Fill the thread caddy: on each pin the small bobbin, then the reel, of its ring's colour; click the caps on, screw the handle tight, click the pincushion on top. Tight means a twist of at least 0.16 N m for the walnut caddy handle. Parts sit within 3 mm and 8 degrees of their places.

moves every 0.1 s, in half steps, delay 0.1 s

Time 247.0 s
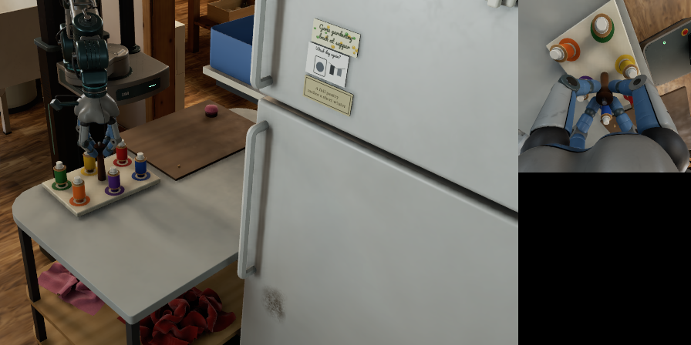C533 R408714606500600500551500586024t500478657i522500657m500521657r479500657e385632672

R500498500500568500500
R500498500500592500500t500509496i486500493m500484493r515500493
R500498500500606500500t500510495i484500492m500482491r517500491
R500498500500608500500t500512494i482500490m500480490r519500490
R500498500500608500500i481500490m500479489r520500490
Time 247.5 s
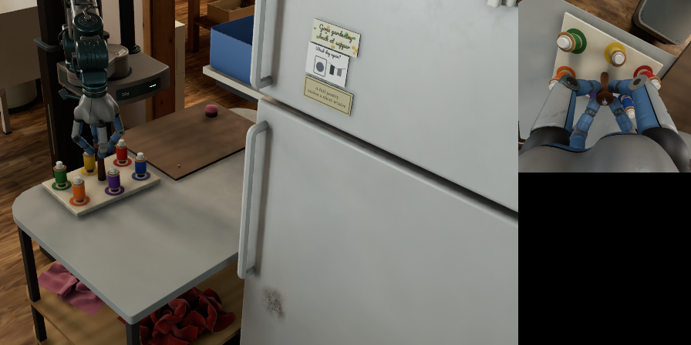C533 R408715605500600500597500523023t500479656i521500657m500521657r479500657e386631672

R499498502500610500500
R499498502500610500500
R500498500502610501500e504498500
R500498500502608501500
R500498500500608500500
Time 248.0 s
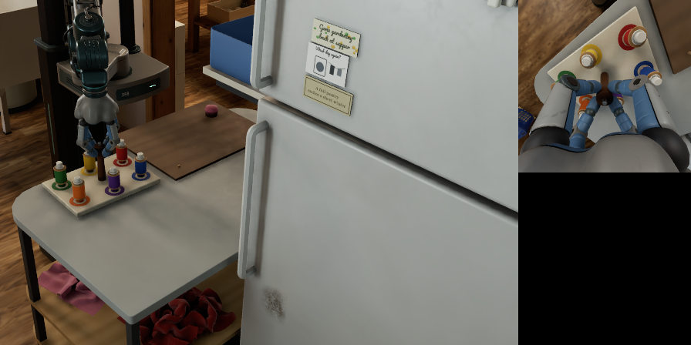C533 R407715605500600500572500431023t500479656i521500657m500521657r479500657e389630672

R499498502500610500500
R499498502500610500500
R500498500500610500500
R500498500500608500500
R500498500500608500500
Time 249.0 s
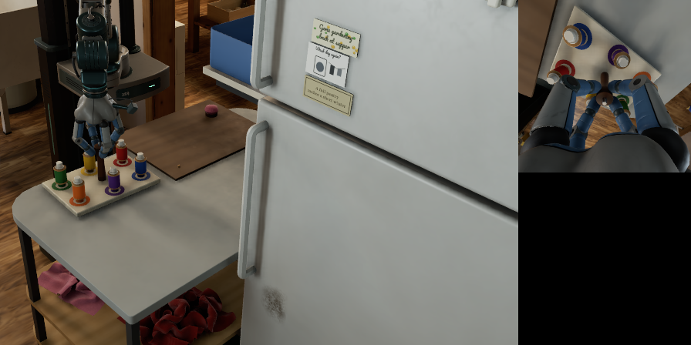C533 R407715606500600500407500463023t500479656i521500657m500521657r479500657e395629673

R500496500498610499500
R500496500498610499500
R500496500500610500500
R500496500500608500500
R500496500500598500500
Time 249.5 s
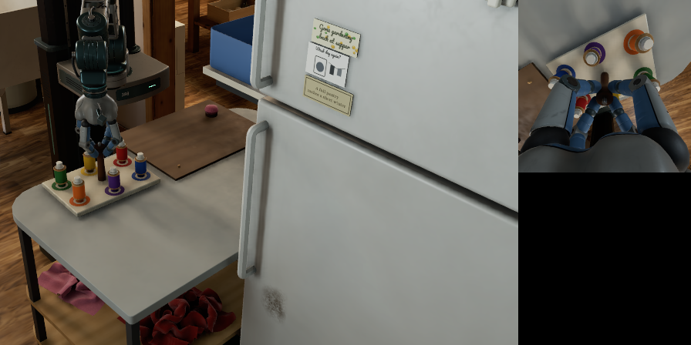C533 R407715606500600500418500558023t500479656i521500657m500521657r479500657e398629674

R500496500499582502500
R500496500499556502500
R500496500500526500500
Rt500510495i484499492m499483491r517499491
Rt500508497i487499494m499486494r514499494
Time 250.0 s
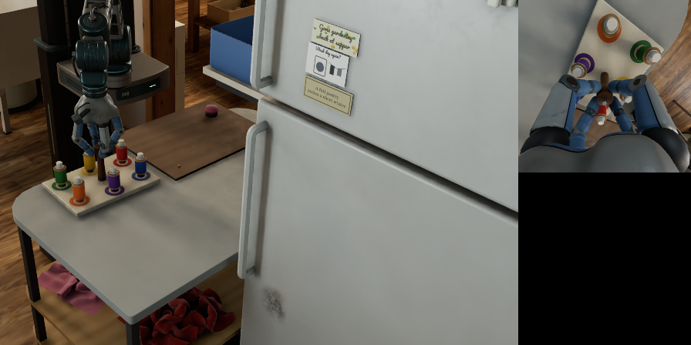C533 R407715606500600501450499587023t500479656i521500657m500521657r479500657e400629674

Rm499486493
Rm499486493
Rm499485493r514499493
R500496500
R500494500
hold
Rt500509496i486499493m499484492r515499492
Rt500510495i484499492m499482491r518499491
Rt500512495i482499491m499480490r520499490
Rt500509495i485500492m499484492r516500492
Rt500503499i495500498m500495498r505500498
R500496500t500499500i501500500m500501500r499500500
Rt500497500i503500500m500503500r497500500
Rt500497500i503500500
R499500502500502500500
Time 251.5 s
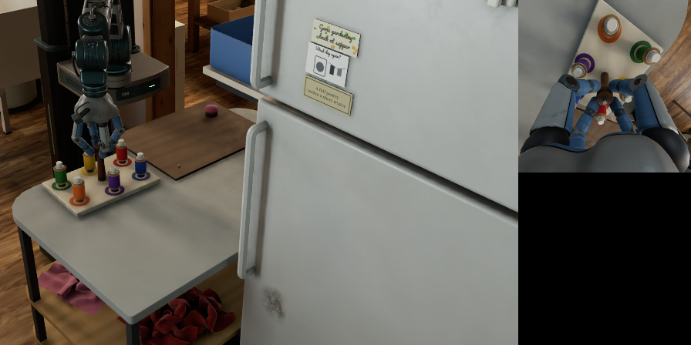C533 R408714605500600500450500586029t500476657i524500657m500524658r476500657e400629674

R499502502500496500500i501500500
R499500502500474500500m500502500r498500500
R500500500500446500500
R500500500500418500500t500499500i501500500e484498498
R500500500500400500500
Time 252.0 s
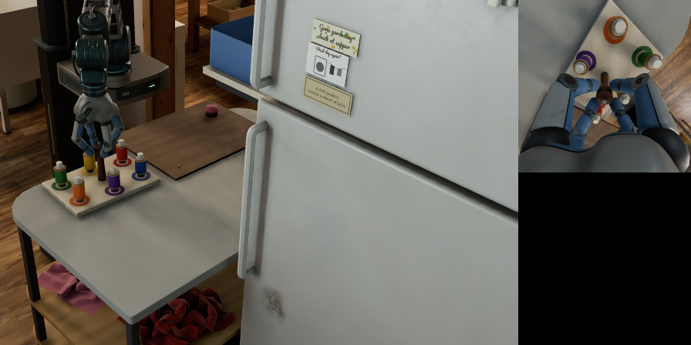C533 R408714605500600500429500570032t500475657i525500657m500526658r475500657e399628674

R497500501500392500500
R500500500500390500500
R500500500500390500500
R500500500500392500500
R500500500500392500500
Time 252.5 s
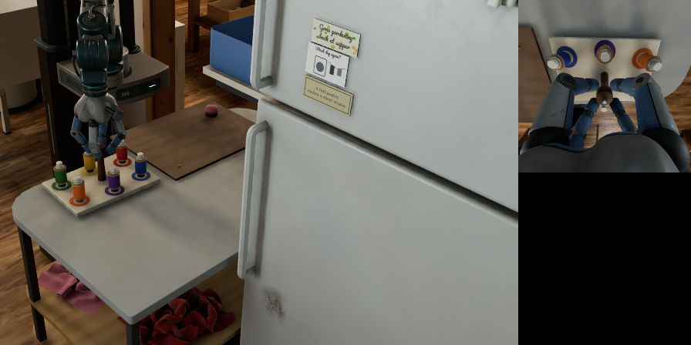C533 R407714605500600500402500479033t500474657i526500657m500526658r474500657e395628674

R500500500500390500500
R500500500500390500500
R500500500500390500500
R500500500502390501500
R500500500502390501500e481504495
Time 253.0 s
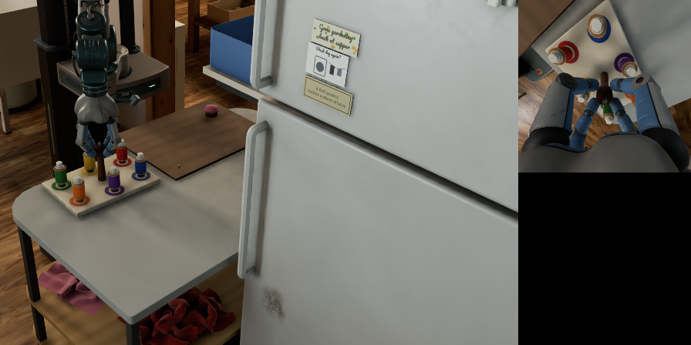C533 R407714605500600499465499406033t500474657i526500657m500526658r474500657e392629673

R502500501500390500500
R497498501500392500500
R500498500500392500500
R502500501500390500500
R500500500500390500500
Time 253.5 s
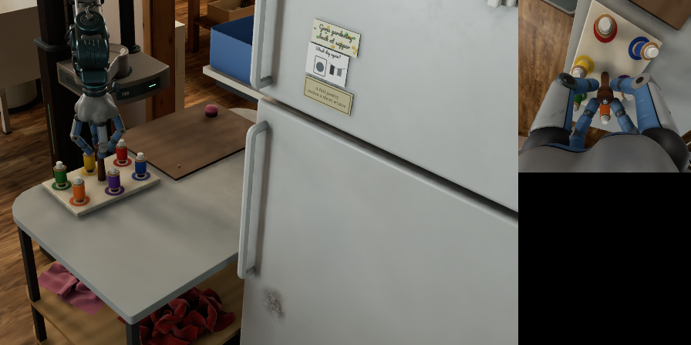C533 R407714606500600500559500420033t500474657i526500657m500526658r474500657e389629673

R500500500500390500500
R500500500500390500500
R500500500500390500500
R500500500500392500500
R500500500500390500500
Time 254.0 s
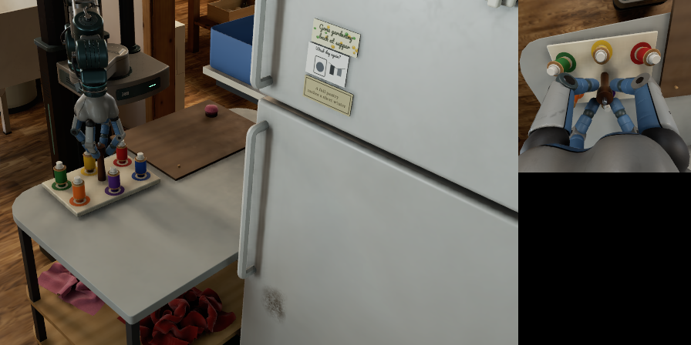C533 R407714606500600500600500507033t500474657i526500657m500526658r474500657e387630672

R500500500500390500500
R500500500500394500500e490510498
R500500500500408500500
R500500500500428500500
R500498500500460500500
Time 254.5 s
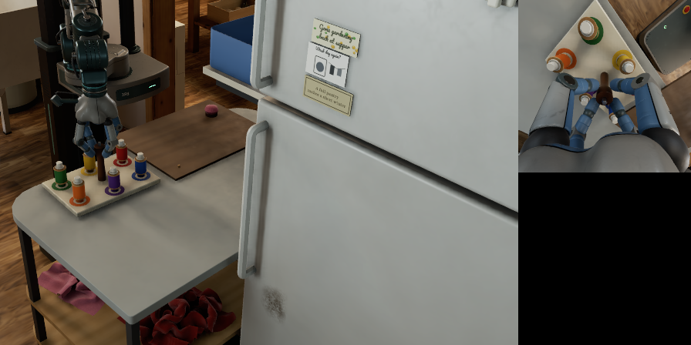C533 R407714606500600500555499584033t500474657i526500657m500526658r474500657e385632672

R500500500500486500500
hold
hold
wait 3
R502502501
hold
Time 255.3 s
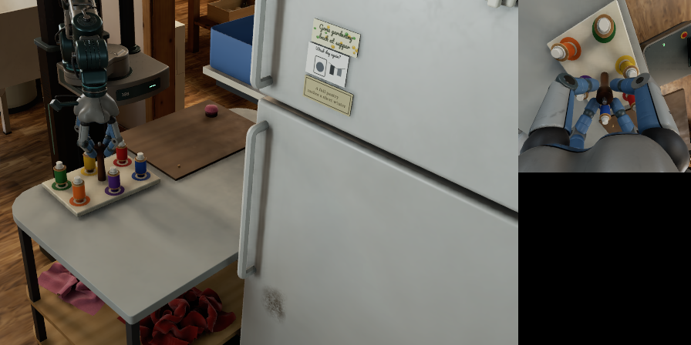C533 R407714605500600500545500589033t500474657i526500657m500526658r474500657e385632672

hold
hold
Rt500504500i496500500m500495500r505500500
hold
Rt500504500i496500500m500495500
Rt500499500i499500500
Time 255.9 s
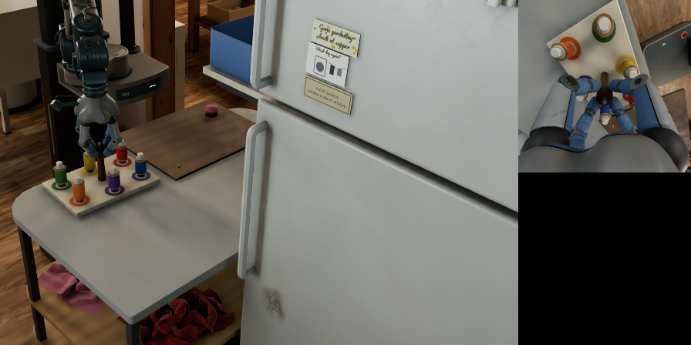C533 R408714606500600500545500589027t500476657i523500658m500522658r478500658e385632672

Rt500504498i493500497m500492496r508500496
Rt500510495i485500493m500484492r515500492
Rt500514493i479500489m500479488r521500489
Rm500480489
R498498499498504499500t500512495i481500490r519500490
R498498499500526500500
R500498500500554500500
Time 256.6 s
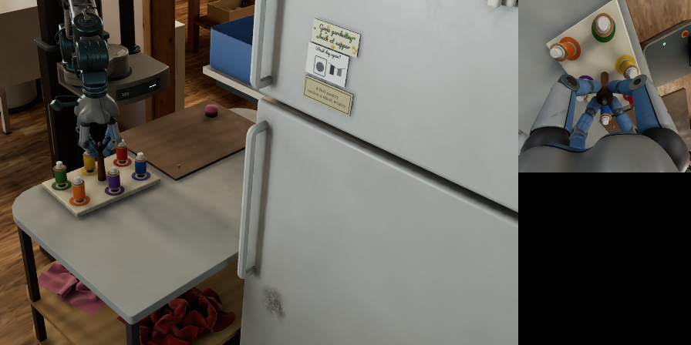C533 R408715606500600500548500588023t500478656i522500657m500521657r479500657e385632672

R500498500499582502500
R499498502499600502500
R499498502500608500500
R499498502500610500500
R499498502500610500500e503498499
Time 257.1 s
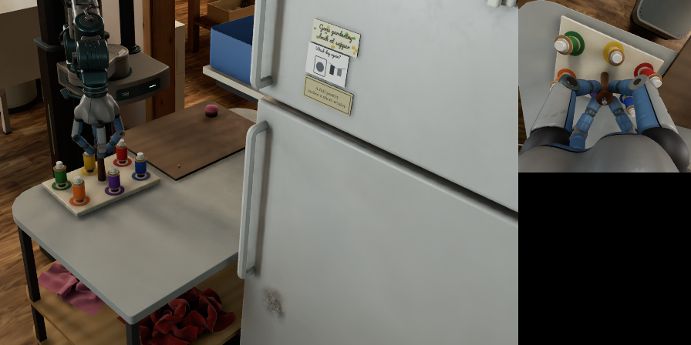C533 R408715605500600500599500515023t500478656i522500657m500521657r479500657e387631672

R499498502500610500500
R499498502500608500500
R499498502500610500500
R499498502500610500500
R499498502500610500500
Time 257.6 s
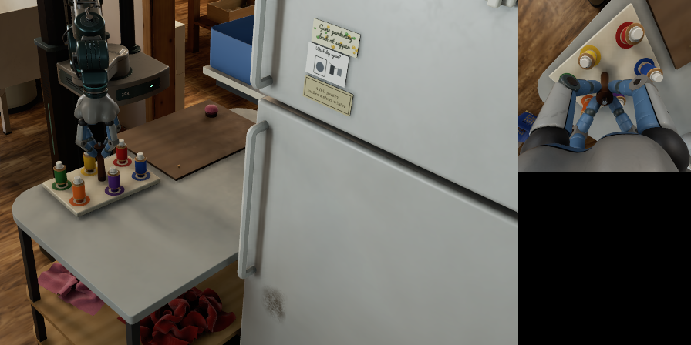C533 R407715605500600500566500425023t500479656i522500657m500521657r479500657e389630673

R499498502500610500500
R499498502500610500500
R499498502500608500500
R500498500500608500500
R500498500500610500500
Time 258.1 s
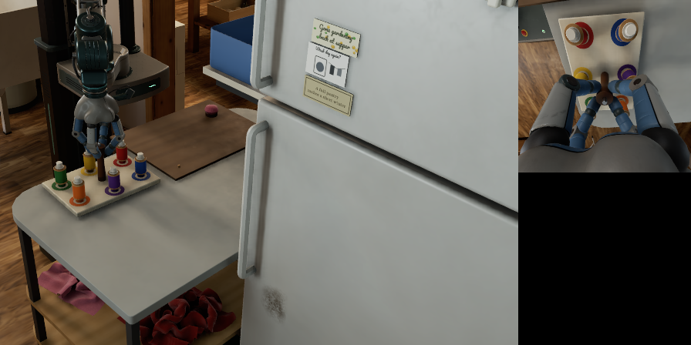C533 R407715605500600500473500404023t500479656i522500657m500521657r479500657e392629673

R502498501500610500500e506498502
R502498501498610499500
R500498500498608499500
R500498500500610500500
R500498500500610500500
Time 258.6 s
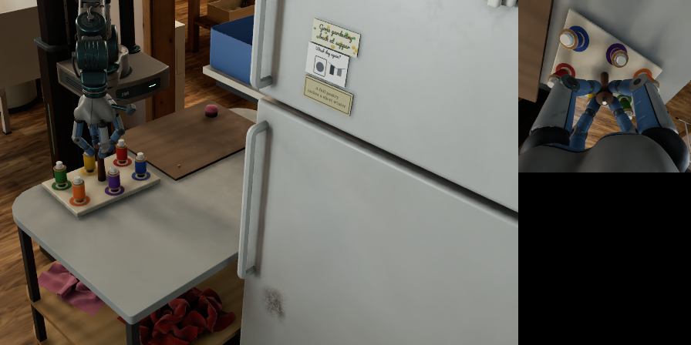C533 R407715606500600500404500471023t500478656i522500657m500521657r479500657e395628673

R500498500500610500500
R500498500500610500500
R500498500500610500500
R500498500499606502500
R500498500499590502500
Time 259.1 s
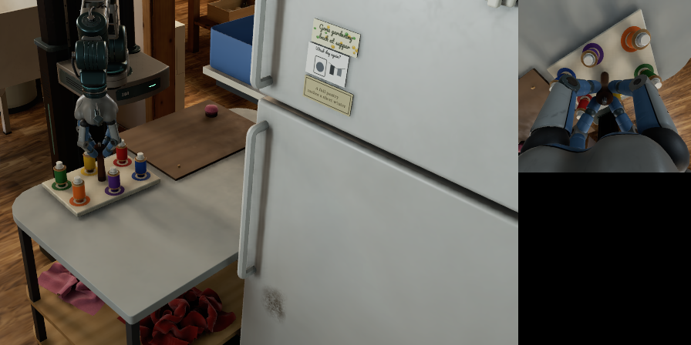C533 R407715606500600500423500564023t500478656i522500657m500521657r479500657e399628674

R500498500500570500500
R500498500500542500500
hold
hold
hold
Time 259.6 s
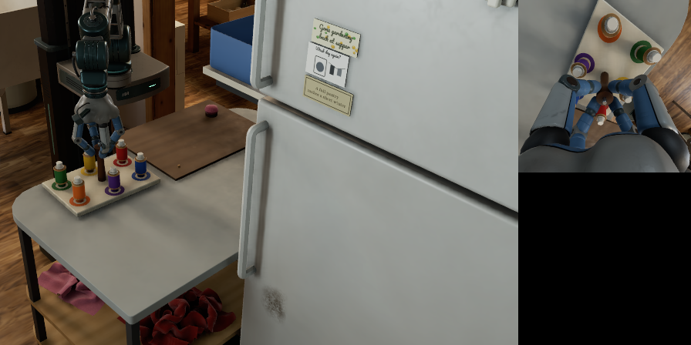C533 R408715606500600500449500586023t500479656i522500657m500521657r479500657e400629674

hold
Ri481499490m500481490r519499490
R498496499
Ri481499490r519499490
Rt500512494i481499490r519499490
Ri481499490r519499490
Ri481499490r519499490
Ri481499490r519499490
Rt500506498i490499496m500490496r510499496
Rt500500501i501500500m500499500r501500500
Rt500498500i502500500m500502500r498500500
Rt500498499m500502499r498500499
R500500500i501500499m500501499r499500499
Ri501500500
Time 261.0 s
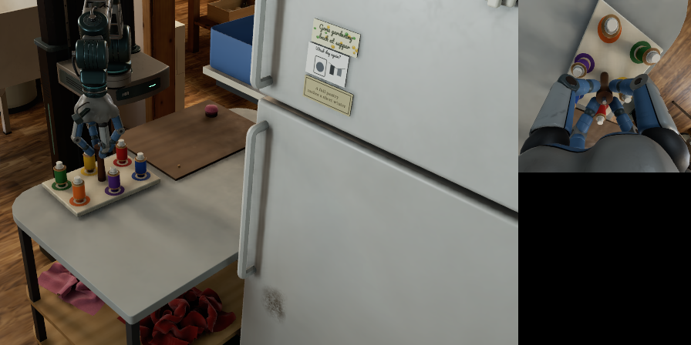C533 R407714605500600500449500586028t500476656i523500657m500523657r476500657e400629674

R502500501500486500500
R500500500500460500500t500501500
R500500500500430500500e484498498
R500500500500408500500
R497500501500394500500
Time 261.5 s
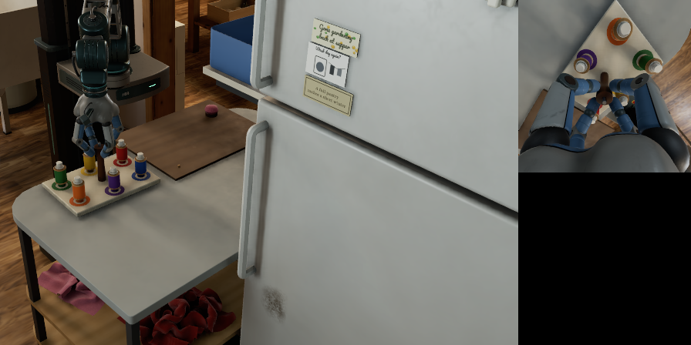C533 R407714605500600500422500562028t500476656i524500657m500524657r476500657e398628674

R500500500500390500500
R500500500500390500500
R500500500500390500500
R500500500500388500500
R500500500500388500500
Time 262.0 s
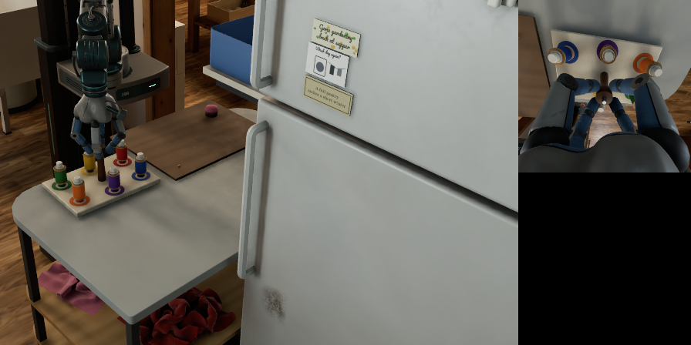C533 R407715605500600500405500468028t500476656i524500657m500524657r476500657e395628674

R500500500502390501500
R500500500502390501500
R500500500500390500500
R500500500501390498500
R500500500500390500500e480506497
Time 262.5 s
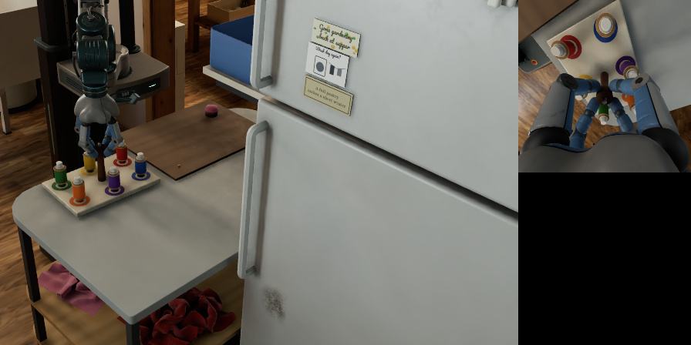C533 R407715606500600500477500403028t500476656i524500657m500524657r476500657e392629673

R500500500500390500500
R499498502500390500500
R500498500500390500500
R500500500500388500500
R500500500500388500500
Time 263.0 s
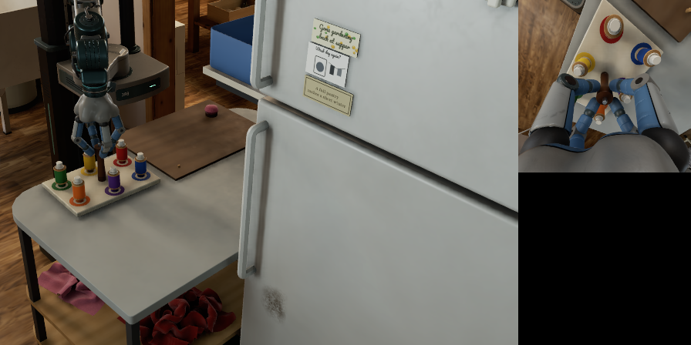C533 R407714605500600500570500429028t500477656i524500657m500524657r476500657e388630673

R500500500500390500500
R502500501500390500500
R500500500499390502500
R500500500499390502500
R500500500500390500500
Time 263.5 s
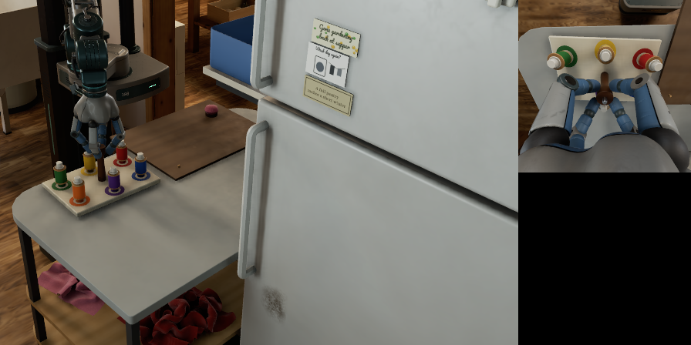C533 R407714605500600500598500522028t500477656i524500657m500524657r476500657e386631672

R500500500500390500500
R500500500500398500500
R500500500500416500500
R500500500500444500500
R500500500500474500500
